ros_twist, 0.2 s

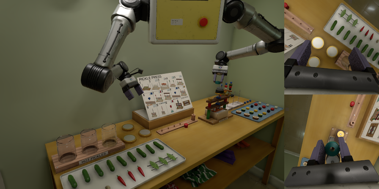R 297 -359 307, -42 27 -87, 54 84 1, 34. L 93 214 279, -35 -51 -79, -84 55 2, 94. Base. Camera -874 232 594, 95 -5 -31, -5 -100 0

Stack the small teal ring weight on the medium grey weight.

right_twist: {linear: {x: 0.159, y: -0.122, z: 0.076}, angular: {x: -0.03, y: 0.01, z: 0.54}}
right_gripper: {position: 0.000}
left_twist: {linear: {x: 0.000, y: 0.000, z: 0.000}, angular: {x: 0.00, y: 0.00, z: 0.00}}
left_gripper: {position: 0.094}
cmd_vel: {linear: {x: 0.000, y: 0.000}, angular: {z: 0.00}}
